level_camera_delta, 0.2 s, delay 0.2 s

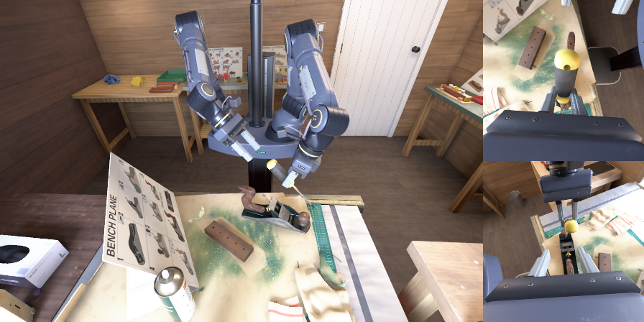R 15 393 581, 65 70 -28, -41 2 -91, 54. L 121 455 512, -34 93 14, 37 0 93, 27. Base. Camera 670, -3 59 80, 100 5 0

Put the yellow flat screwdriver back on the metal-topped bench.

R461514552500500500500 L547501479499437491474 B500500500
